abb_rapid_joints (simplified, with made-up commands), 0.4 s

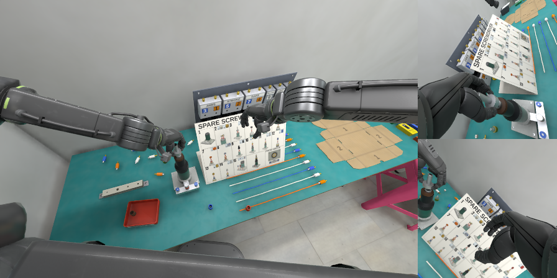R joints 114 49 -115 128 66 -52 59, 461 -99 332, 0 0 -100, 86 50 0, 40, tips 12 13 105, 20 66 105, 5 65 105, -8 34 56, -18 33 50. L joints 119 49 -140 135 42 -43 80, 422 143 243, -2 2 -100, -89 46 3, 20, tips 11 -22 104, 21 -56 105, 5 -55 105, -9 -36 47, -18 -35 43. Torso joints 787. Base. Head 4 52. Camera 129 7 700, 61 5 -79, 8 -100 0
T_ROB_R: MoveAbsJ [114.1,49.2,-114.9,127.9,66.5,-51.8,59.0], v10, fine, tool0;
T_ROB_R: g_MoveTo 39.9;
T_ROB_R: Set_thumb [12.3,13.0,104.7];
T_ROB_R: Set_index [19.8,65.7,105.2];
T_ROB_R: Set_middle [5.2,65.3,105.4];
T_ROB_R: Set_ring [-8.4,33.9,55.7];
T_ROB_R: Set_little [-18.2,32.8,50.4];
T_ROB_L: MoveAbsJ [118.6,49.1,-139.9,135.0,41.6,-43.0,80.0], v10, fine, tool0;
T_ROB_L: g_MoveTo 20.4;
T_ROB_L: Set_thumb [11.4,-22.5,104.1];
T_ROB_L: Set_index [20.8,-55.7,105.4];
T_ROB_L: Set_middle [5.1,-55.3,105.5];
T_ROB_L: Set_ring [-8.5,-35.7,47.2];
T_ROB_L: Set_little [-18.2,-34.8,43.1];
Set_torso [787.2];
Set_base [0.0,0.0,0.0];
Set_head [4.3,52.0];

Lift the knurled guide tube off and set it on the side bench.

T_ROB_R: MoveAbsJ [114.2,49.2,-114.9,128.0,66.4,-52.0,59.1], v10, fine, tool0;
T_ROB_R: g_MoveTo 39.8;
T_ROB_R: Set_thumb [12.3,13.2,104.9];
T_ROB_R: Set_index [19.8,65.8,105.5];
T_ROB_R: Set_middle [5.1,65.5,105.4];
T_ROB_R: Set_ring [-8.4,33.8,55.3];
T_ROB_R: Set_little [-18.0,32.9,50.5];
T_ROB_L: MoveAbsJ [129.7,53.1,-144.1,129.8,81.1,-24.0,20.7], v150, fine, tool0;
T_ROB_L: g_MoveTo 5.6;
T_ROB_L: Set_thumb [13.4,-35.5,100.1];
T_ROB_L: Set_index [19.2,-48.6,103.2];
T_ROB_L: Set_middle [5.0,-49.5,103.0];
T_ROB_L: Set_ring [-8.8,-35.1,47.0];
T_ROB_L: Set_little [-17.8,-34.9,43.0];
Set_base [-0.2,-0.1,0.0];
